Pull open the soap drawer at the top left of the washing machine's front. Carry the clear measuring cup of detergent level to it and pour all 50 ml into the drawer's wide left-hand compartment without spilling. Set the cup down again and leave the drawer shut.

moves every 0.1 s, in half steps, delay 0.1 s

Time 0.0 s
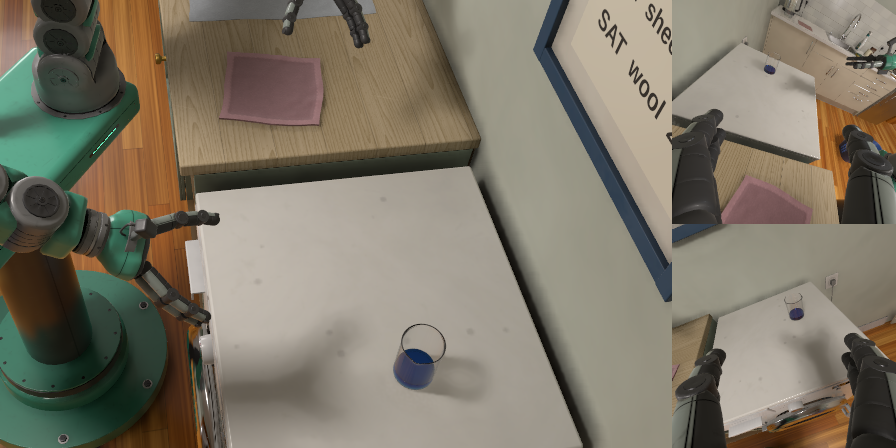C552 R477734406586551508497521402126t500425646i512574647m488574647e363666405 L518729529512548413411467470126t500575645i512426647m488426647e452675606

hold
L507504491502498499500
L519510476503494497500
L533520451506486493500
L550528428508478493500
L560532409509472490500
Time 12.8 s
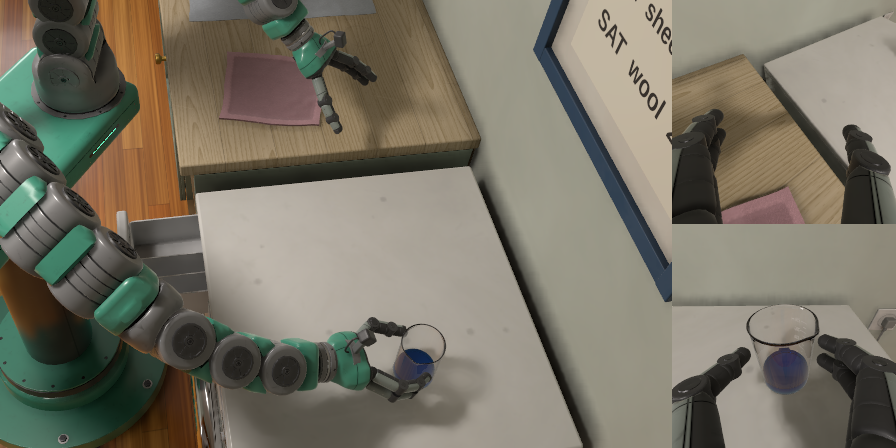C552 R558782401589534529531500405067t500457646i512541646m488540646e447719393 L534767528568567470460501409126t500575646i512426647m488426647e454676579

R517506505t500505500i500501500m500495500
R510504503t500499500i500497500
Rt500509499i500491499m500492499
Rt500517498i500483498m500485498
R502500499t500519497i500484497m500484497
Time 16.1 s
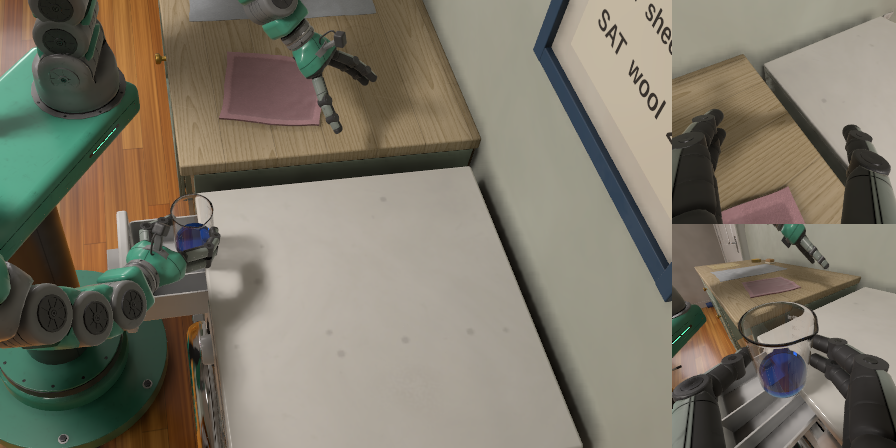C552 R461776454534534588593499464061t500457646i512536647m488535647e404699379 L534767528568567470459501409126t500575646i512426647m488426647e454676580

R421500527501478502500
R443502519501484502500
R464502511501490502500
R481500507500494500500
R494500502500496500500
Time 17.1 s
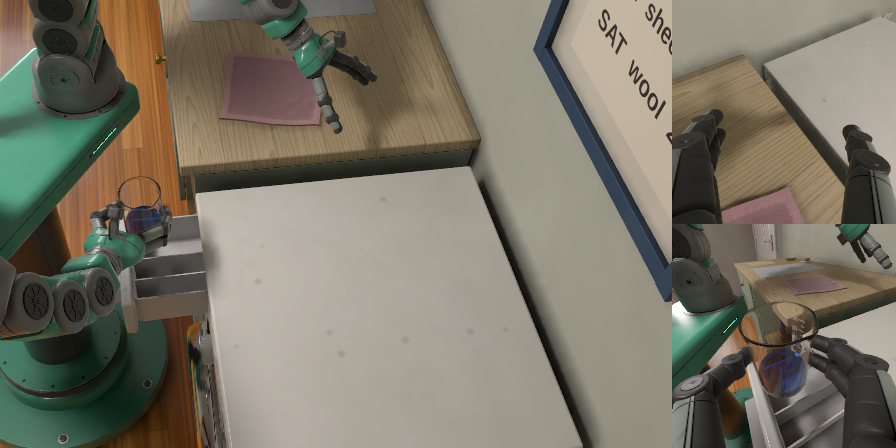C552 R444776460521534592598500478061t500457646i512536647m488535647e402697380 L534767528568567470459501409126t500575646i512426647m488426647e454676579

R498506488481500513500
R499506485474500516500
R499506485470500517500
R498508488468500518500
R497508492469500520500
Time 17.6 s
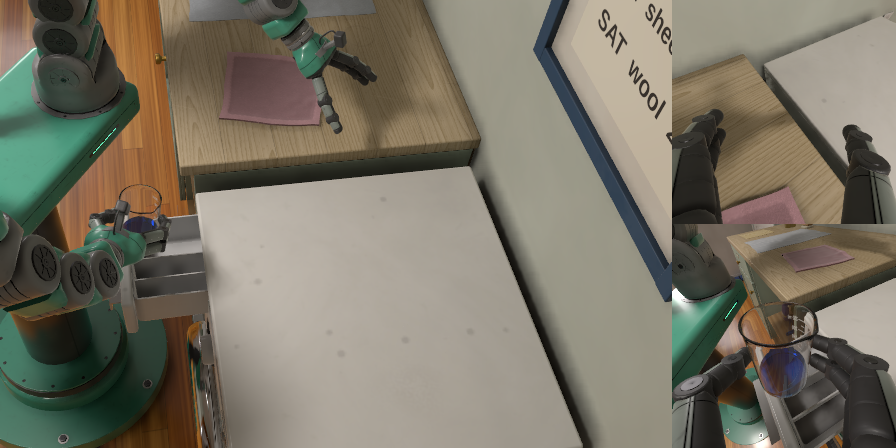C552 R443778457514555582597509477061t500457646i512536647m488535647e407681397 L534767528568567470460501409126t500575646i512426647m488426647e454676579

R498506494467500521500
R499506496467500521500
R499506498468500518500
R500506500468500518500
R500508500468500518500e531480619
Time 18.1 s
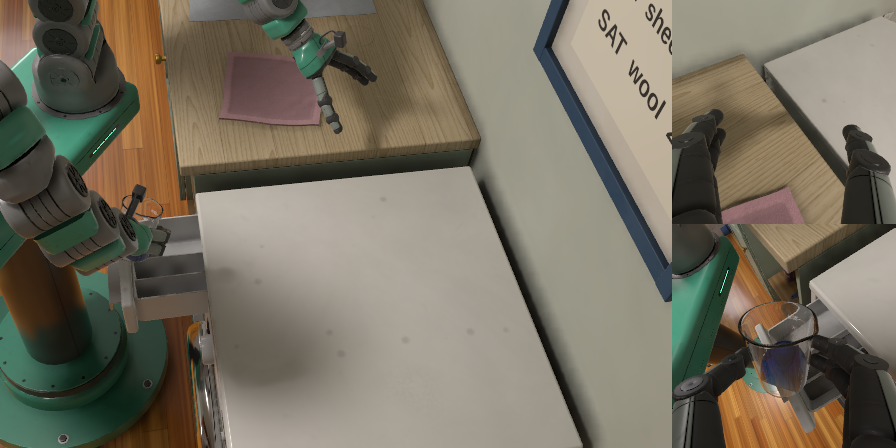C552 R442781455501579561594520473061t500457646i512536647m488535647e415669425 L534767528568567470460501409126t500575646i512426647m488426647e454676579

R501508502469500520500e532490620
R501506504469500520500
R503506508469500520500
R504508505466500519500
R504508505468500518500
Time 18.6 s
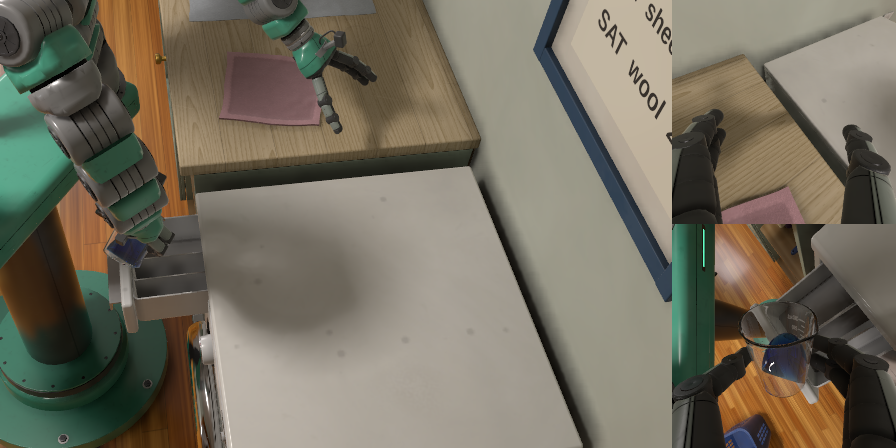C552 R442783455486591538590528467061t500457646i512536647m488535647e422668450 L534767528568567471460501409126t500575646i512426647m488426647e454676579

R503508508471500519500
R505510509473500519500
R507508508474500516500
R503508508477500513500
R503508508481500511500
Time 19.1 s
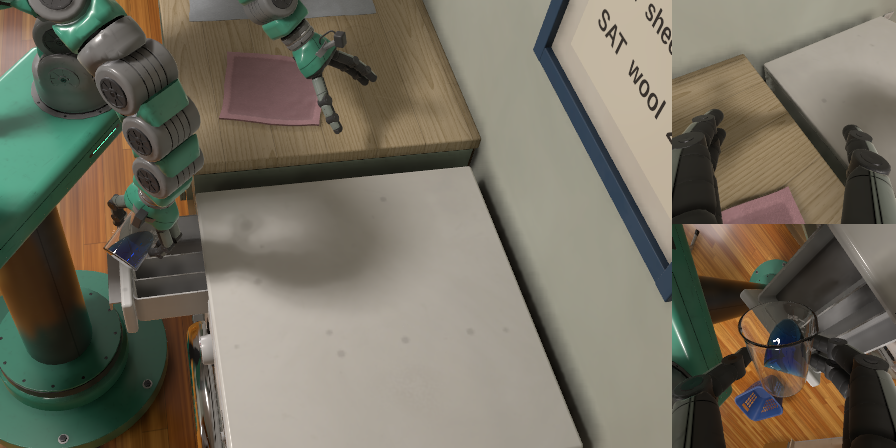C552 R443786456468594510584533457061t500457646i512536647m488535647e428678479 L534767528568567470460501409126t500575646i512426647m488426647e454676579

R505508507481500511500
R505508507481500511500
R505510507481500511500
R505510509481502513500
R506508511481502513500e520522520
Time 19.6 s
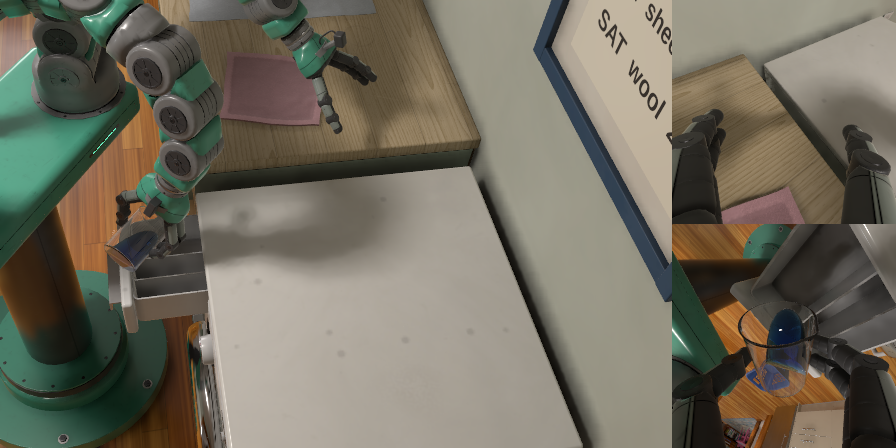C552 R444788458459591494581534452061t500457646i512536647m488535647e430686488 L534767528568567470460501409126t500575646i512426647m488426647e454676579

R505506509481500511500e524512512
R508504510481500511500e524514512
R508502510479500512500e526518514
R506500511478500515500e529522515
R507498512476500515500e533524513
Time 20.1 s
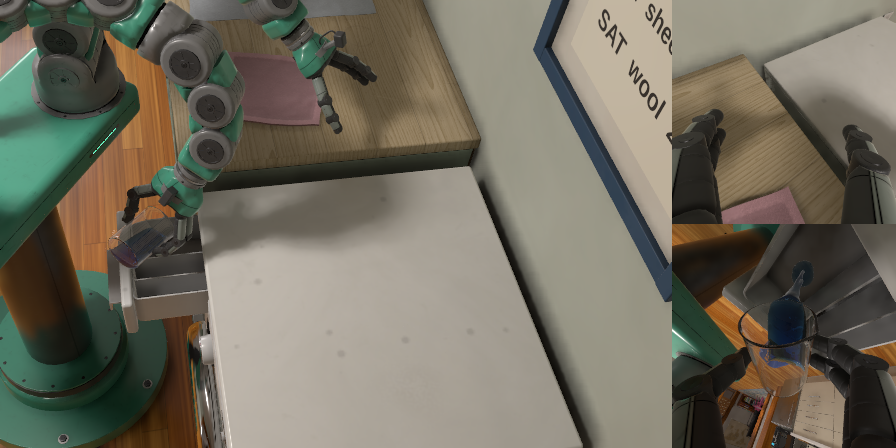C552 R445790460448583478576533445061t500457646i512536647m488535647e437691493 L534767528568567470460501409126t500575646i512426647m488426647e454676579

R509496514474500516500e535526515
R507496514475500518500e540530511
R509496514474500516500e542532510
R507496512476500515500e543532507
R508498510481500511500e536526504
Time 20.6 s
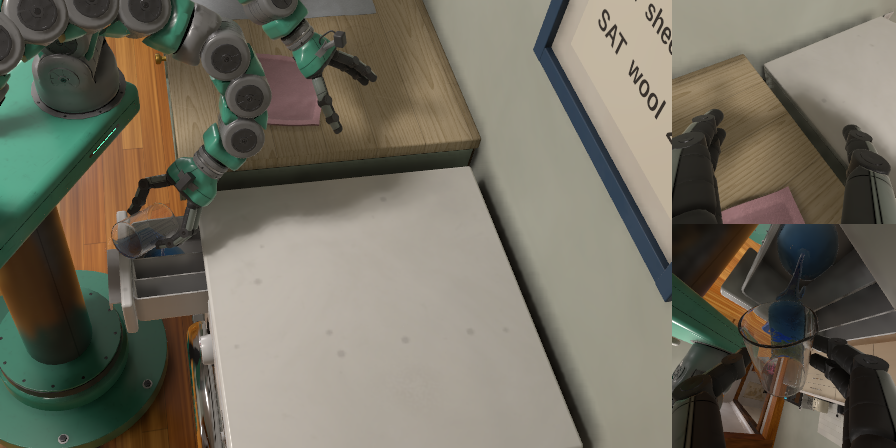C552 R447788463436566460571531437061t500457646i512536647m488535647e446699497 L534767528568567470460501409126t500575646i512426647m488426647e454676579

R505498507488502509500e526518501
R504500505495500504500
hold
R499498498498500501500
hold
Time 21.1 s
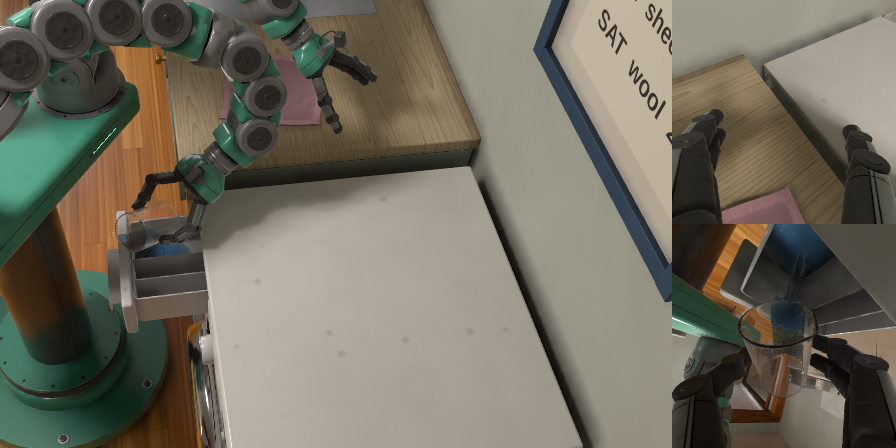C552 R448788465432557454570529434061t500457646i512536647m488535647e452703498 L534767528568567470460501409126t500575646i512426647m488426647e454676579

R500500500
hold
hold
hold
hold
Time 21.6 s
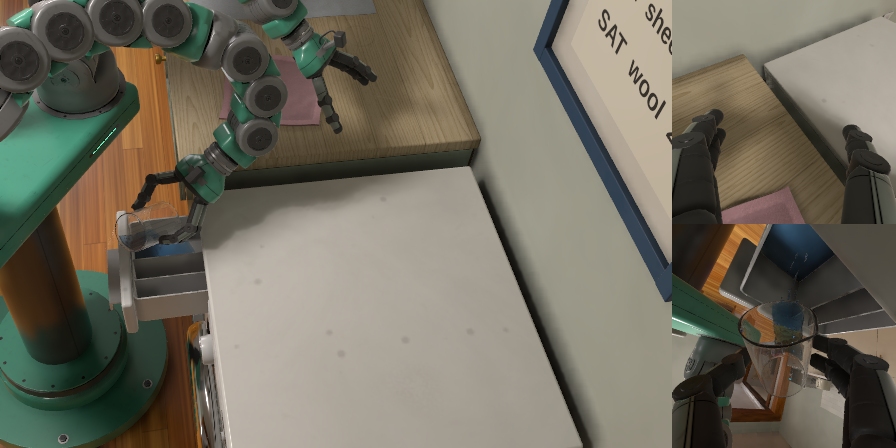C552 R448788465432557453569529434061t500457646i512536647m488535647e452703497 L534767528568567470460501409126t500575646i512426647m488426647e454676580

hold
hold
hold
hold
hold
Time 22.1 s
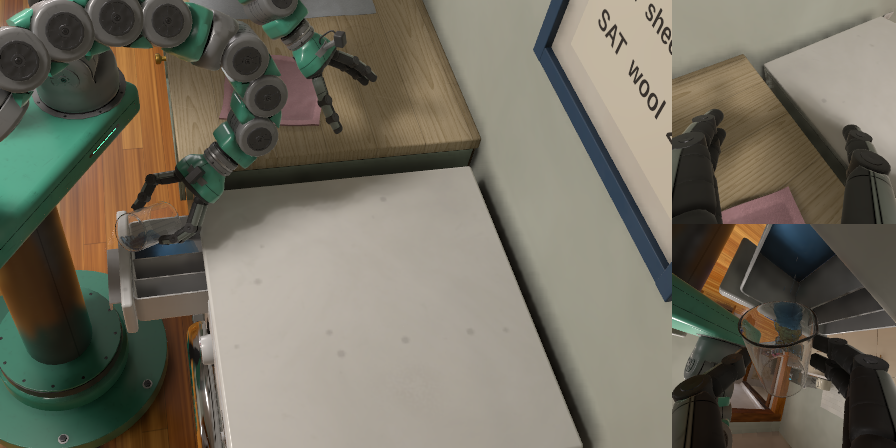C552 R448788465432557453569529434061t500457646i512536647m488535647e452703497 L534767528568567470460501409126t500575646i512426647m488426647e454676580

hold
hold
hold
hold
hold
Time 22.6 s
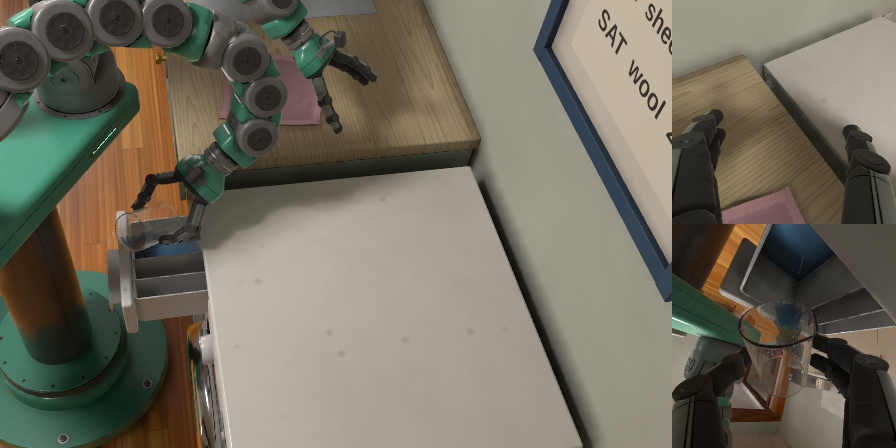C552 R448788465432557453569529434061t500457646i512536647m488535647e452703497 L534767528568567470460501409126t500575646i512426647m488426647e454676580

hold
hold
hold
hold
hold
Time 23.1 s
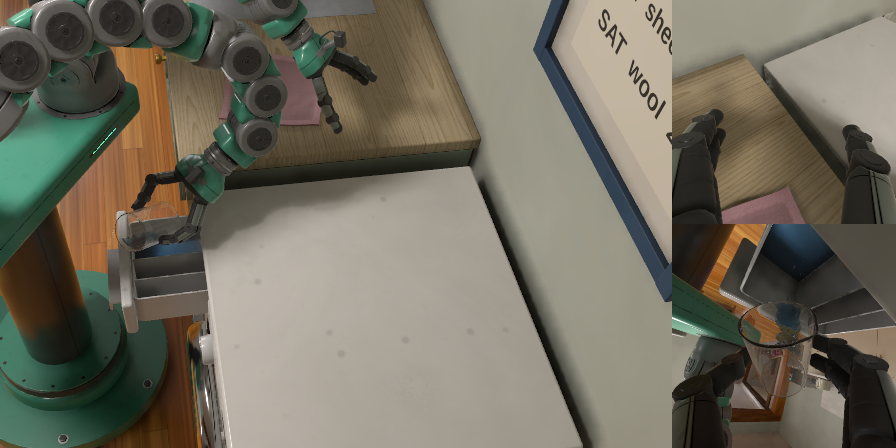C552 R448788465432557453569529434061t500457646i512536647m488535647e452703497 L534767528568567470460501409126t500575646i512426647m488426647e454676580

hold
hold
hold
hold
hold
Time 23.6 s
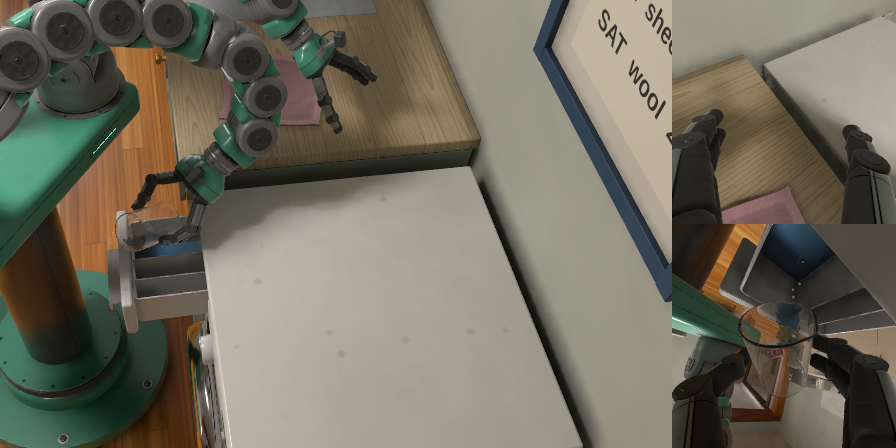C552 R448788465432557453569529434061t500457646i512536647m488535647e452703497 L534767528568567470460501409126t500575646i512426647m488426647e454676580

hold
hold
hold
hold
hold
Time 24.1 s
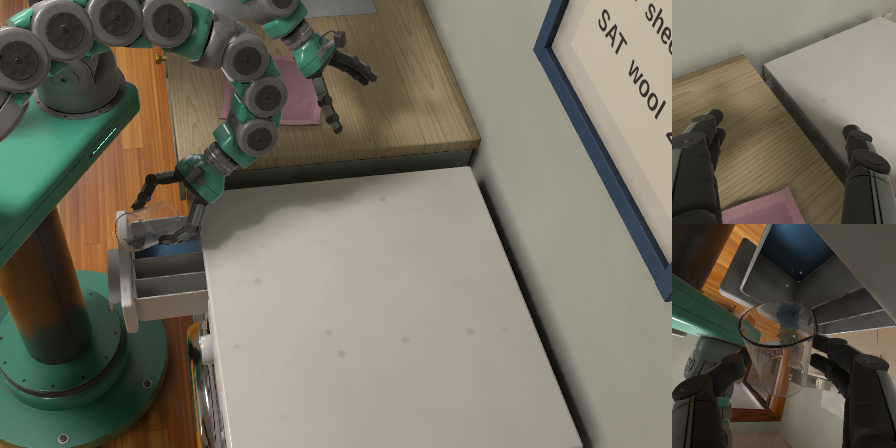C552 R448788465432557453569529434061t500457646i512536647m488535647e452703497 L534767528568567470460501409126t500575646i512426647m488426647e454676580

hold
Ri500481495
hold
hold
hold
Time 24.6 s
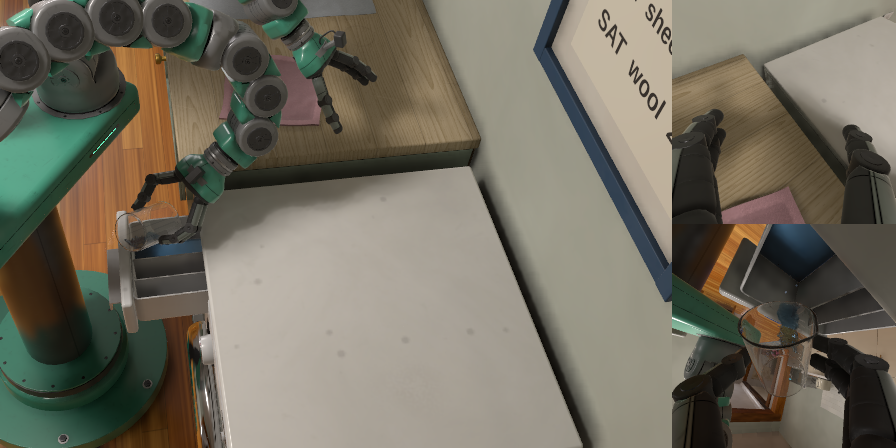C552 R448788465432557453569529434061t500457646i512536646m488535647e452703497 L534767528568567470460501409126t500575646i512426647m488426647e454676580

hold
hold
hold
hold
hold
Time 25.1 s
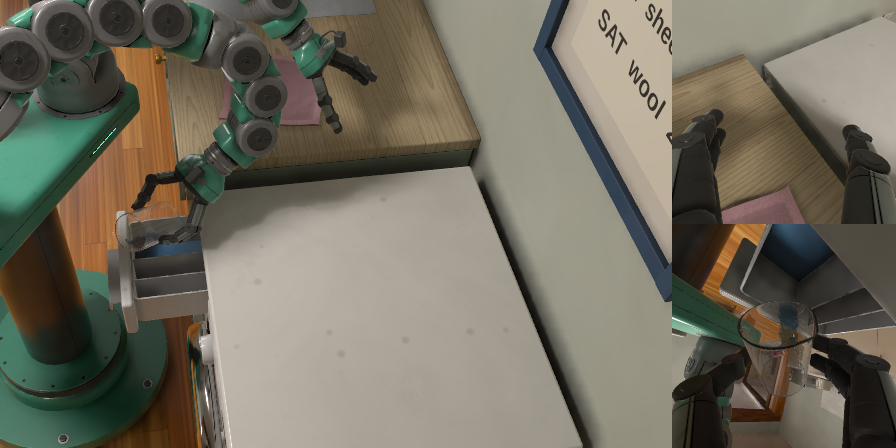C552 R448788465432557453569529434061t500457646i512536646m488535647e452703497 L534767528568567470460501409126t500575646i512426647m488426647e454676580

hold
hold
hold
hold
hold
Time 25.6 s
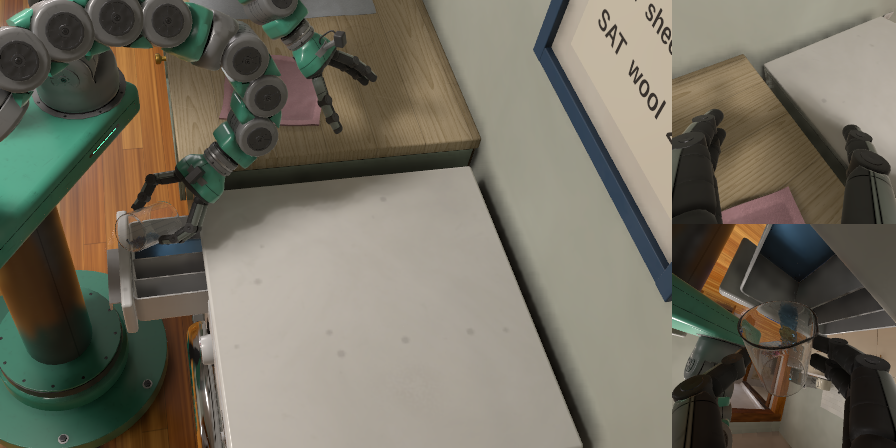C552 R448788465432557453569529434061t500457646i512536646m488535647e452703497 L534767528568567470460501409126t500575646i512426647m488426647e454676580

hold
hold
hold
hold
hold
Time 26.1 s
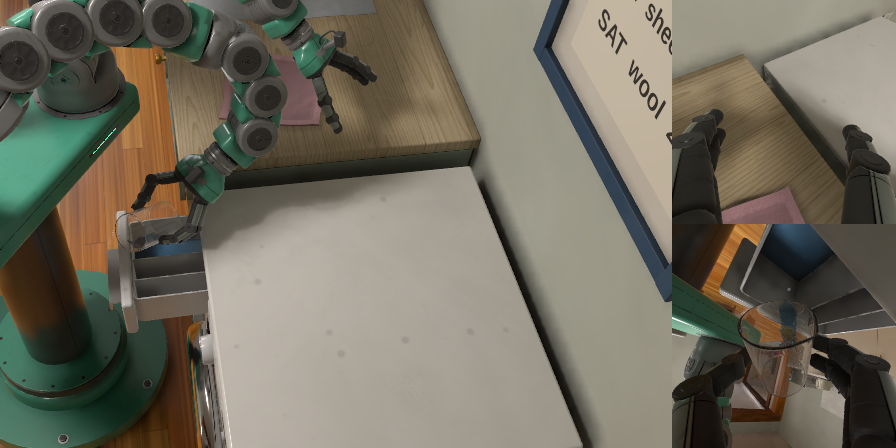C552 R448788465432557453569529434061t500457646i512536646m488535647e452703497 L534767528568567470460501409126t500575646i512426647m488426647e454676580

hold
hold
hold
R497500497507500495500
R495500491516500492500e490460489
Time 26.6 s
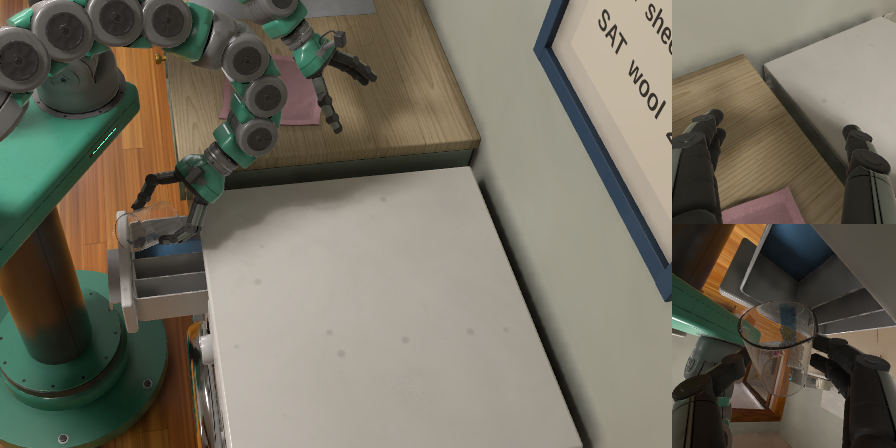C552 R448788465432557453569529434061t500457646i512536646m488535647e452703497 L534767528568567470460501409126t500575646i512426647m488426647e454676580

R492502484528500483500e478438476
R486506480537500478500e462428461
R487502477542500474500
R486498480545500473500
R488492479545500471500
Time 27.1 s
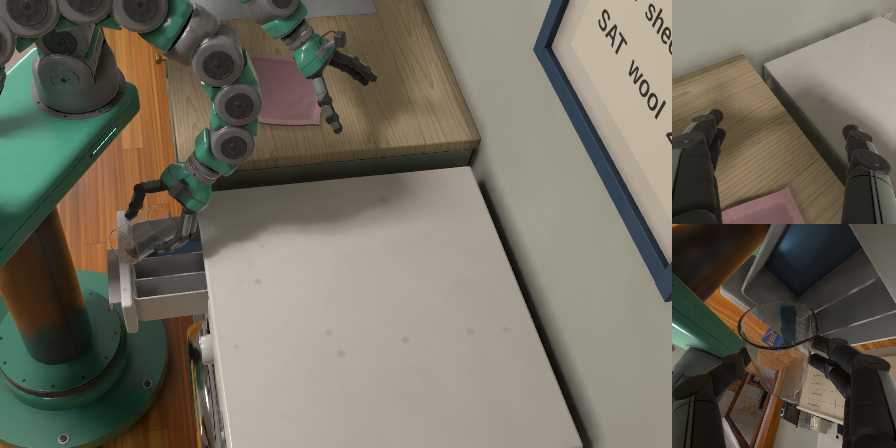C552 R446789460443578473574534442061t500457646i512536646m488535647e445687488 L534767528568567470459501409126t500575646i512426647m488426647e454676580

R488486479543498471500
R489482481543498471500
R489480483545500473500
R490474485547500472500
R491472486546500470500 L499500498500500500500
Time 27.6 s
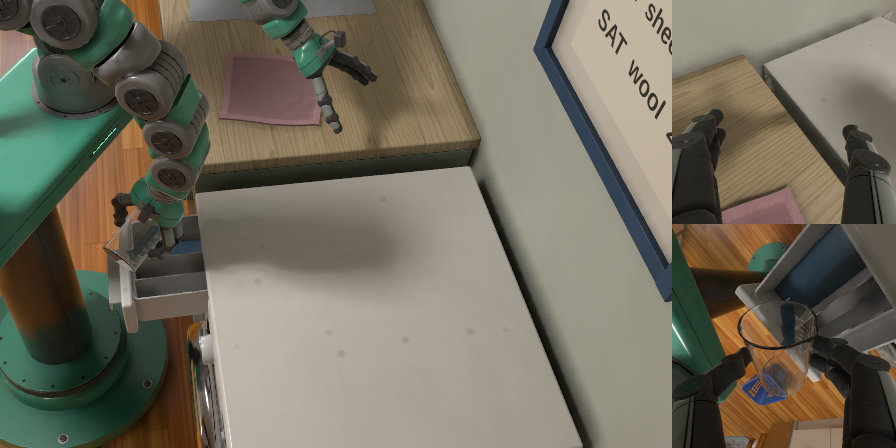C552 R443786456470594514585533459061t500457646i512536646m488535647e426667448 L534767528568567470459501409126t500575646i512426647m488426647e454676580

R497458491545500471500
R497448492543500473500 L500500500
R512450491540504475500
R533460490534508477500
R565480486524514478500
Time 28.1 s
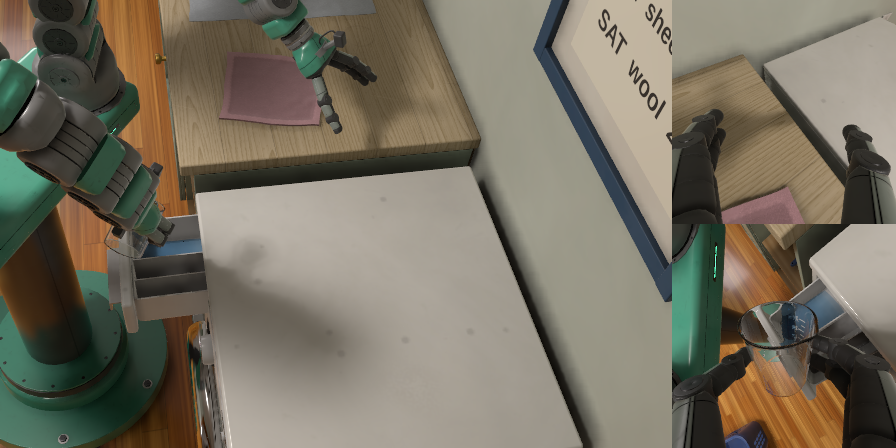C552 R445774455496586551592523468061t500457646i512536646m488535647e405666413 L534767528568567470459501409126t500575646i512426647m488426647e454676580

R594498484516522481500
R612508480513526482500
R619512477508528482500
R622510472508528482500
R623508469508528482500
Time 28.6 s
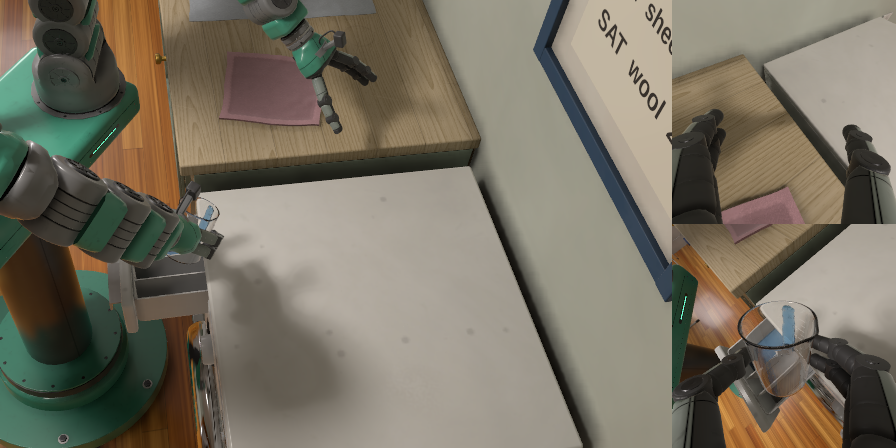C552 R473773449523577560587512452061t500457646i512536646m488535647e413677400 L534767528568567470459501409126t500575646i512426647m488426647e454676580

R618508467508528482500 L499500498
R618504463509530479500 L499500492500498500500
R618502456509530479500 L496498465500494504500
R614504456508530482500 L490498440498488507500
R603500455506528483500 L482498422499484509500
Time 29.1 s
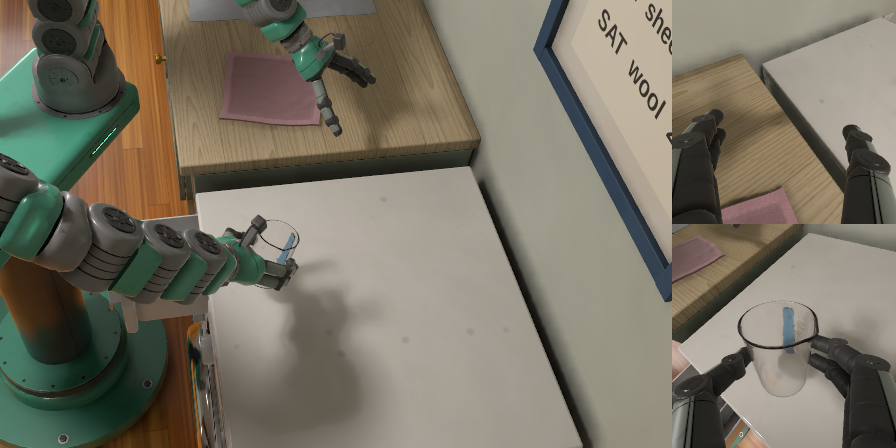C552 R502774439547567558575505434061t500457646i512536646m488535647e420688393 L533767525568568471461500408126t500575646i512426647m488426647e454675575

R588500461507524485500 L474500414499482509500
R585498458507524485500 L467500410500482511500
R588498455507524485500 L456504410500482511500
R589496452507524485500e536538506 L448504411500482511500e452476347
R591494445508526482500e542532510 L439506412499482509500e447486368
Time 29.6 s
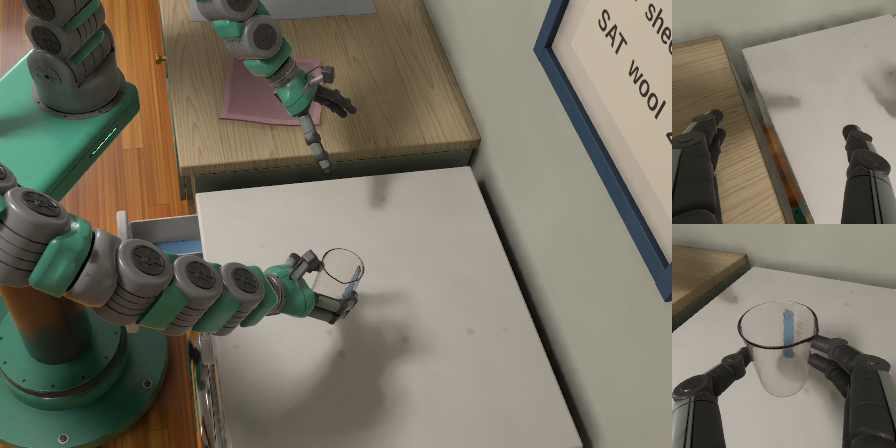C552 R528774426567555549559501419061t500457646i512536646m488535647e428701390 L525767502565574482477497403126t500575646i512426647m488426647e451665540

R593494440508528482500e547534512 L431510412499480509500e452494394
R593494436508528482500e551536515 L420516417498480511500e464500421
R592494436508528482500e554538518 L409522421499480513500e480504446
R579506443506524483500e547544519 L398526427499480513500e487508454
R553520463504516488500e536544517 L395528435500482513500e484512451
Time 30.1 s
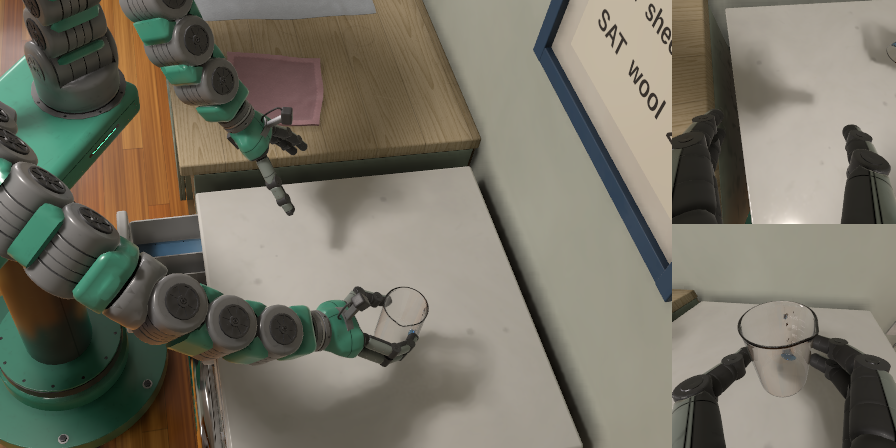C552 R555772406586539533536500407061t500457646i512536646m488535647e444712394 L501771477559580494498494400126t500575646i512426647m488426647e439664511

R529534481502510493500e523540511 L395530441500482511500
R513540500e517534506 L393532446500482511500
R505540507e512528504 L391534453500484511500
R501530504 L392534461500484511500
R501516502 L416526474498488507500
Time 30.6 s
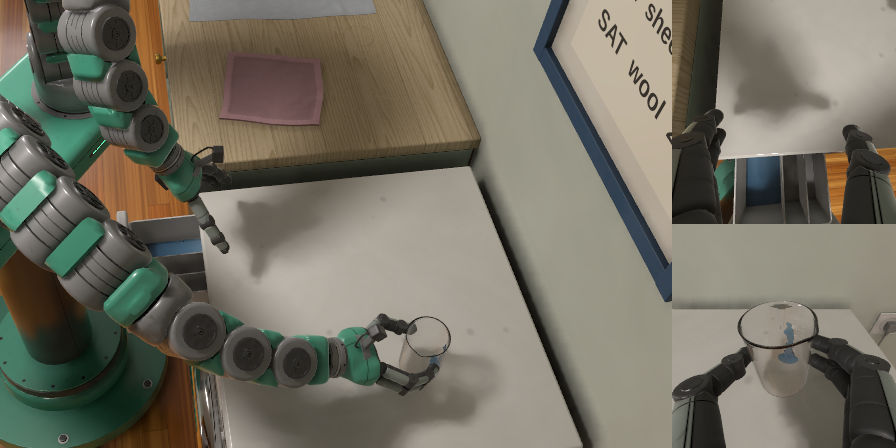C552 R560782402589534529531500405061t500457646i512536646m488535647e448721395 L471780463551586503514495401126t500575646i512426647m488426647e430668495

R501506502 L462510489e505512492
L493502498501498502500e535512513
Le538512516
Le531512514
Le529514515
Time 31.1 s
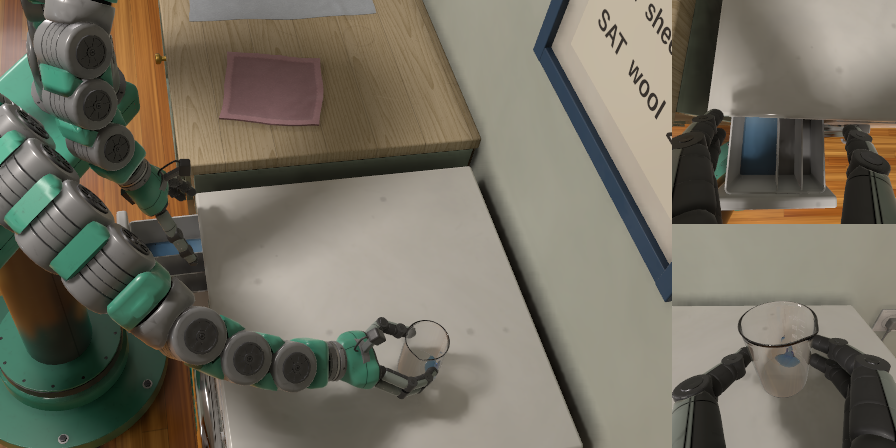C552 R560783402589534529530500405061t500457646i512536646m488535647e448721395 L463782461549587505519495402126t500575646i512426647m488426647e435671496

L500500500e529516515
Le529518515
Rt500512499i500490499m500490499 L490504495e525522510
R500502500t500501500i500499500m500499500 L474508493501496502500e513522495
Rt500499500i500501500m500501500 L469510492
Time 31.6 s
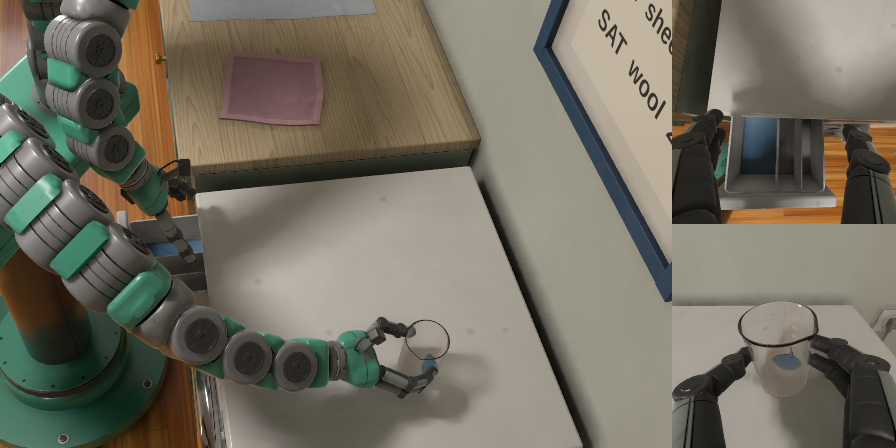C552 R560783402589534529530500405061t500457646i512536646m488535647e448721395 L462782460549587505519495402126t500575646i512426647m488426647e441676499

Rt500499500i500501500m500502500 L484506497
Rt500498500i500502500m500502500 L496502500500498500500
Rt500498500i500503500m500503500 L500500500
Rt500491500i500511500m500512500
Rt500493500m500511500
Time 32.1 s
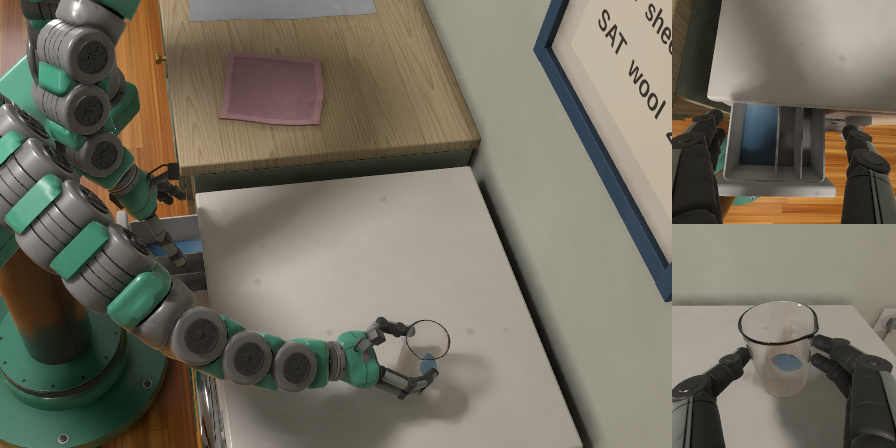C552 R560784402589534529530500405068t500454646i512540647m488539647e448722395 L458784459548587506521495402126t500575646i512426647m488426647e441677497

Rt500496500i500508500
Rt500501500
Ri500501500
Rt500500499i500502500m500502500
R496498500t500494500i500507500m500508500
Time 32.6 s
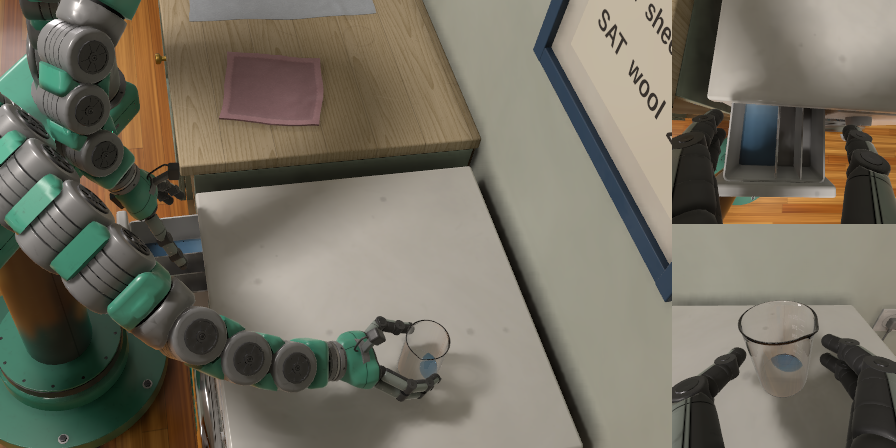C552 R560784402589534529530500405082t500449646i512549647m488549647e448722395 L458784459548587506521495402126t500575646i512426647m488426647e441677497

R486496497t500488500i500513500m500513500 L500500500499500503500
R471488490t500488500i500512500m500512500e472480472
R453482481t500491500e456472461
R440478475e438474455 L487504499500498500500
R430474473502502499500e427474452 L468508495501496502500
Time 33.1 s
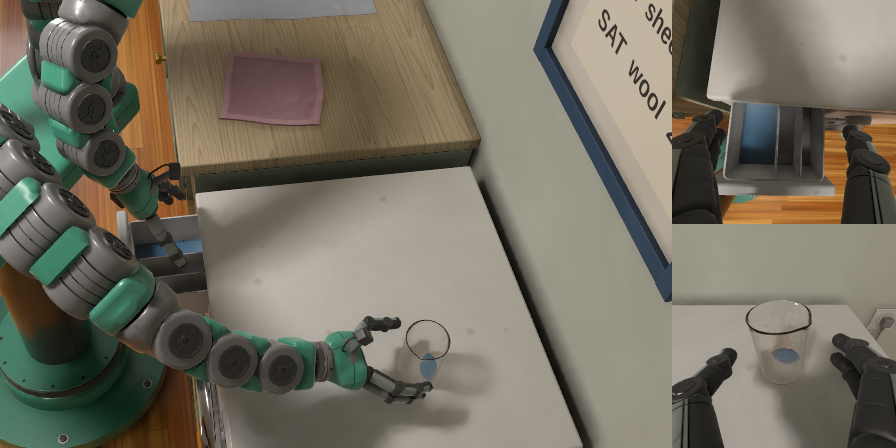C552 R554781400590534528530499405107t500437646i512561647m488561647e442718390 L458784459547588505521495402126t500575646i512426647m488426647e441677497

R420468463500506500500t500501500e415466448 L438518489501492504500
R407470456501508502500t500501500e404462448 L413528485500490506500
R398464448501514502500e389462449 L404532482500492504500
R392464444501518502500e381466456 L408534481500494504500
R387460448500518500500e374468466 L421536482499496503500
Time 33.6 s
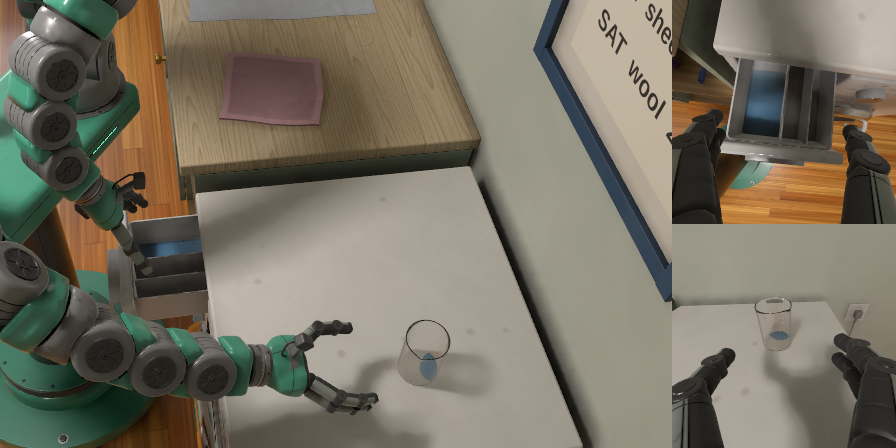C552 R528772389592534519520500402109t500436646i512562647m488562647e409709376 L438790456544590509528496404126t500575646i512426647m488426647e430682484

R386466453501518502500e373474474 L438540487
R399468465501516502500e388480486 L460546491
R415474472501514502500e412472494 L481550494
R421474476500512500500e438442506 L493554498
R408476481501514502500e441424520 L505558502
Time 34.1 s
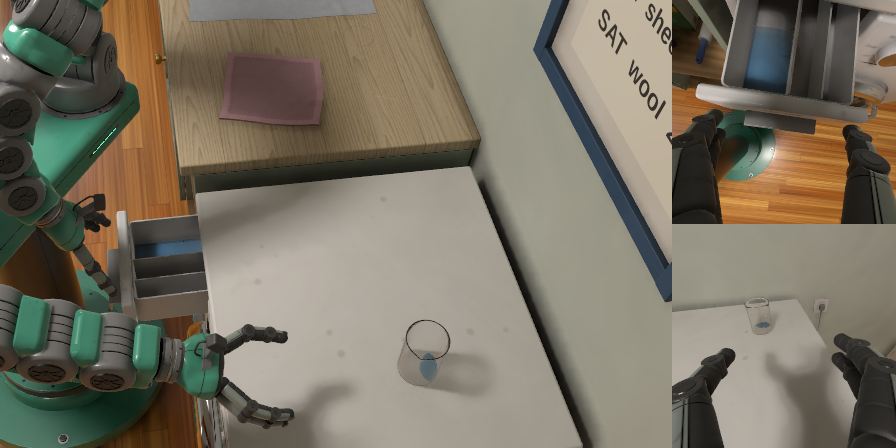C552 R501762379594533504505500400109t500436646i512562647m488562647e381702373 L426803454543590510530496405126t500575646i512426647m488426647e420689473

R401474481501516502500e428432529 L519554506
R420476485500514500500e436456528 L535536508
R446484492501510502500e452476520 L550518514
R474492493e473492508 L561506516
Re489500500 L561502516t500499500
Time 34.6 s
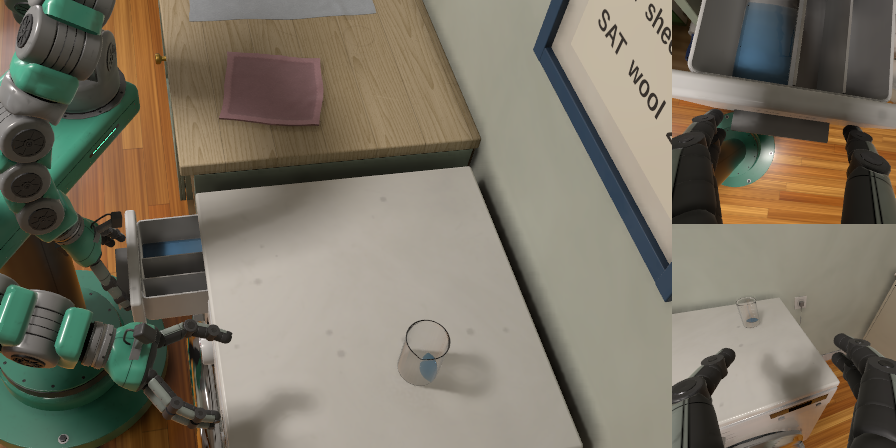C552 R481756376594534492492500400109t500436646i512562647m488562647e369690380 L434813456543590509529496404126t500576646i512426647m488426647e426694471

L559500514
R500500500 L558498513
L560498512t500498500
L561500514
L559500514
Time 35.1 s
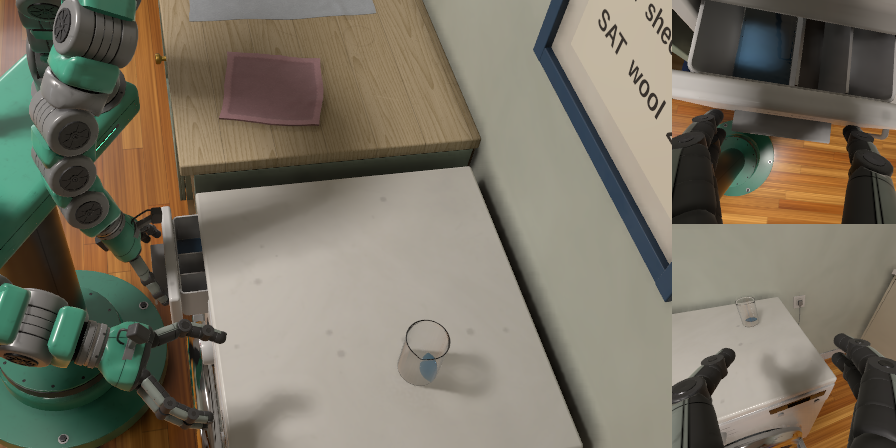C552 R481756376594534493492500400109t500436646i512562647m488562647e368690380 L449813459542590509529496404126t500575645i512426647m488426647e435693476

L552500513
L540500509
L528500507t500499501
L521500505
L518500504
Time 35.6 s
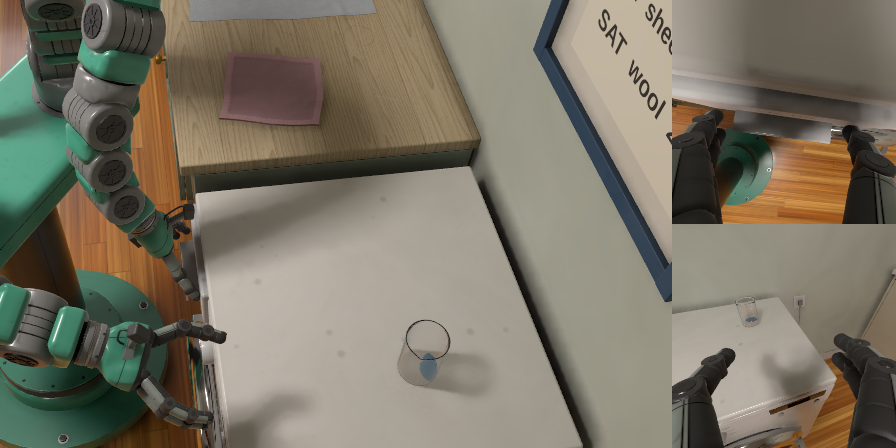C552 R481756376594535493492500400109t500436646i512562647m488562647e368690380 L462813462543590509529496404126t500575645i512426647m488426647e444693480

L515500501
L513500501
hold
Lt500501500
hold
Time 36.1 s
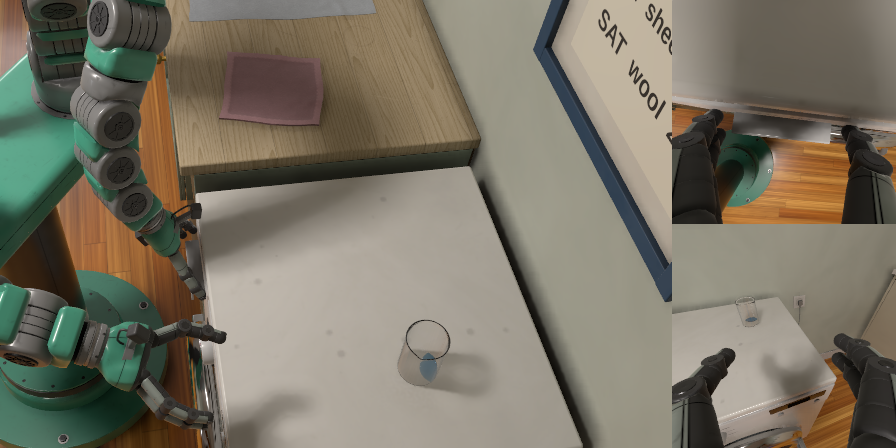C552 R481756376594535493492500400109t500436646i512562647m488562647e368690380 L464813462542590508527496404126t500574646i512426647m488426647e445693481

hold
hold
L504492500t500501499
L499478498t500502499
L493456498
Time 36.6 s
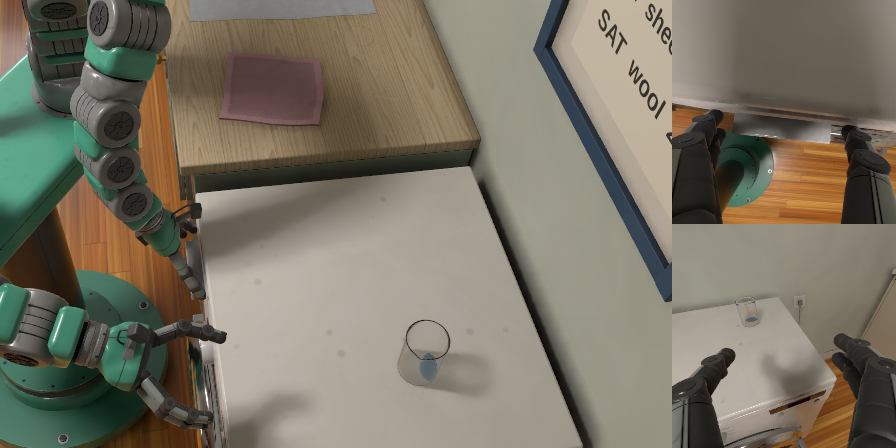C552 R481756376594535493492500400109t500436646i512562647m488562647e368690380 L464812462543590508527496404126t500574646i512426647m488426647e445691483

L489436498
L495416498501498497500e491452546
L501404497502498493500t500499500
L515398505505498483500
L526396507507500474500
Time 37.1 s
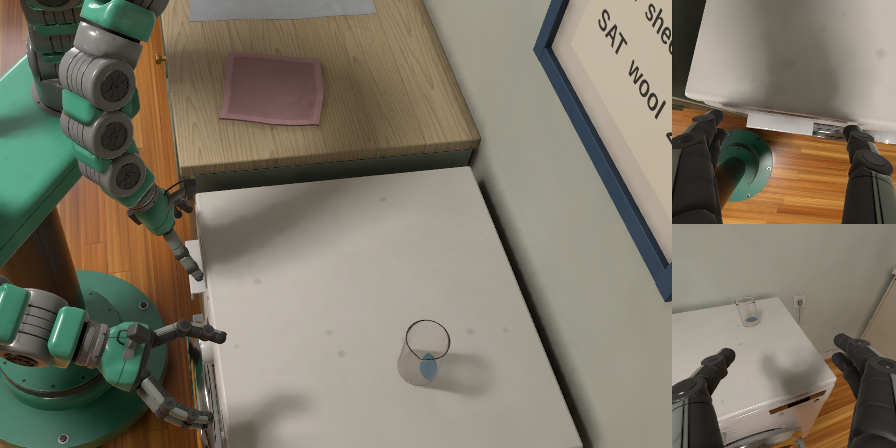C552 R481756376594535493492500400109t500436646i512562647m488562647e368690380 L463790462546588509529495405126t500575645i512426647m488426647e443679495

L535400508509500467500
L535408508510500464500
L527430505508500469500
L518454504505498479500e465482487
L509478501
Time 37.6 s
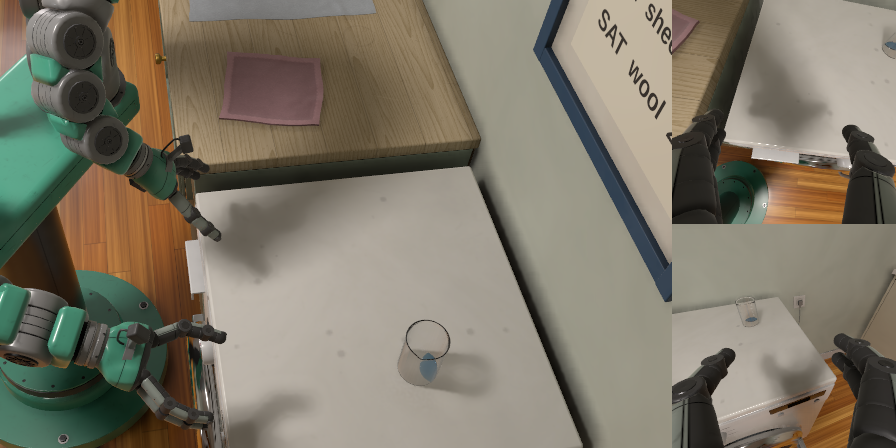C552 R481756376594535493492500400109t500436646i512562647m488562647e368690380 L471768464566574514527493404126t500575645i512426647m488426647e434671497

L503494501502500495500
hold
hold
hold
hold
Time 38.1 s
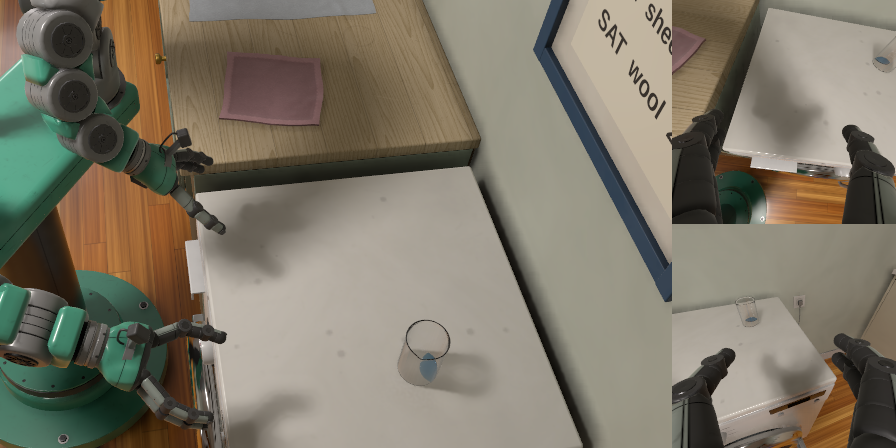C552 R481756376594535493492500400109t500436646i512562647m488562647e368690380 L473765464570570515528493404126t500575645i512426647m488426647e432670495

hold
hold
hold
hold
hold
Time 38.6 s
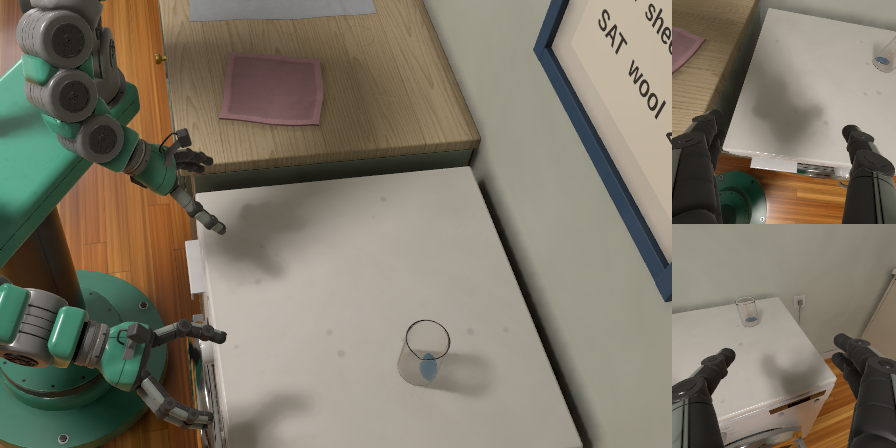C552 R481756376594535493492500400109t500436646i512562647m488562647e368690380 L473765464570570515528493404126t500575645i512426647m488426647e432670495

hold
hold
hold
hold
hold
